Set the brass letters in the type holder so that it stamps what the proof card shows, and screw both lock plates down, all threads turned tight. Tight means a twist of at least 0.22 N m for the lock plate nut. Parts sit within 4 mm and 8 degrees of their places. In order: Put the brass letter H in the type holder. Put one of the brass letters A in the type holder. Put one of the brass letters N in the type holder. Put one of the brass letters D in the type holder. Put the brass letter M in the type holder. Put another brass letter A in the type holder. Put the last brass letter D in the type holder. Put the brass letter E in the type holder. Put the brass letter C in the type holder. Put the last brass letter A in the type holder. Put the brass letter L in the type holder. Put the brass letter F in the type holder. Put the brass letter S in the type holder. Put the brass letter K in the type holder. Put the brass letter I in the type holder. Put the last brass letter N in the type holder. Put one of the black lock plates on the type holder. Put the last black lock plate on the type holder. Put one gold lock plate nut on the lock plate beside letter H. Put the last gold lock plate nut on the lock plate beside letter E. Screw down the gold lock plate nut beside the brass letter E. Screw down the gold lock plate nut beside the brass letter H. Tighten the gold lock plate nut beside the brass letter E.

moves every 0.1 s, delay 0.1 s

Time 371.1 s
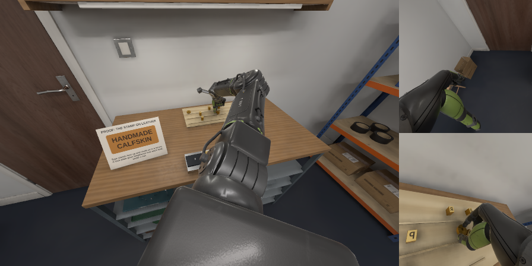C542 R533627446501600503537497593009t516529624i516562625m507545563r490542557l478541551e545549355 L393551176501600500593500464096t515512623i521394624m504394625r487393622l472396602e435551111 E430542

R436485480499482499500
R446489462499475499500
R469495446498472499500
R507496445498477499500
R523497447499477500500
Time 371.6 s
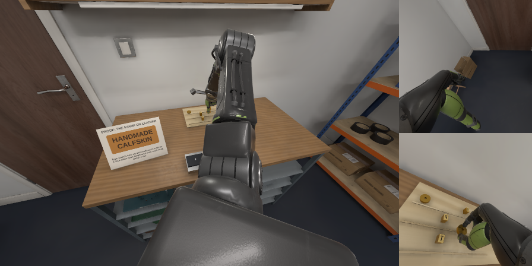C542 R520621431501600504506496600009t516529624i516562625m507545564r490542557l478541551e527523352 L393552175501600500593499464096t515512623i521394624m504394625r487393622l472396602e437551111 E430542

R524499445499476500500
R522499444499475500500
R520500442499474500500
R520500441499474500500
R521500442499474499500
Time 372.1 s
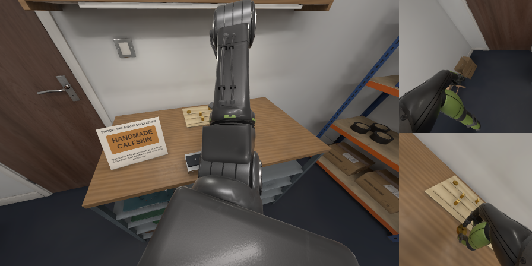C542 R530620402499600503460497592009t516529624i516562625m507545564r490542557l478541551e522510345 L393551176501600500593499464096t515512623i521394624m504394625r487393622l472396602e436551111 E430542

R520501442498474499500
R519502443498474499500t499505499i501493498m500499501l500500501e505502500
R519502445499475500500e503505503
R518502448499477499500
R517502452498478499500
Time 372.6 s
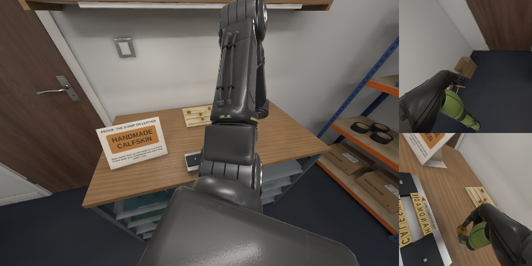C542 R539620372499600502423498564009t515529624i516562625m507544564r490542557l478541552e526508343 L393551176501600500593499464096t515512623i521394624m504394625r487393622l472396602e436551111 E430542

R515503458498481499500
R513505464498484500500
R509506474499488500500
R504506486499493499500
R501504494
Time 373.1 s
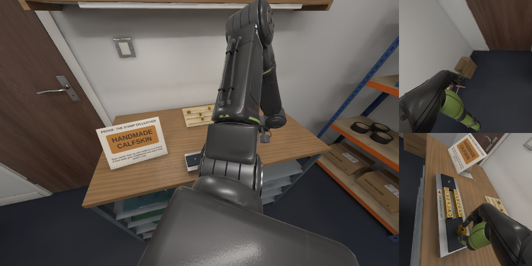C542 R545622354499600501408499539009t515529624i516562625m507544564r490542557l478541552e531511344 L393551176501600500593499464096t515512623i521394624m504394625r487393622l472396602e435551112 E430542

hold
Rt501507498i501494499
hold
hold
hold
